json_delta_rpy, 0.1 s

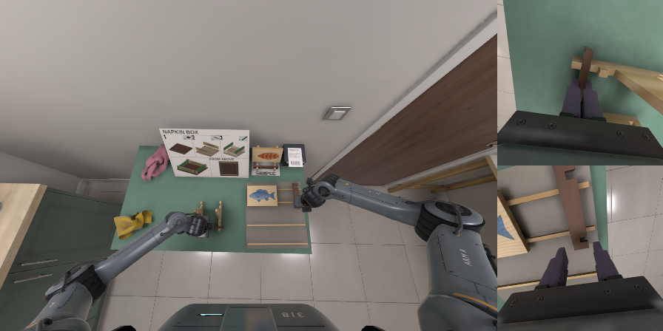R 347 -258 920, 0 0 -100, 0 -100 0, 43. L 241 208 872, 0 0 -100, 100 1 0, 8. Base. Head 0 69. Camera 216 0 1801, 36 0 -93, 0 -100 0

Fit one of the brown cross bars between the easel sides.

{"right": {"position": {"x": 0.0, "y": 0.0, "z": -5.1}, "rotation": {"roll": 0.0, "pitch": 0.0, "yaw": 0.5}}, "left": {"grip": 0.00}}
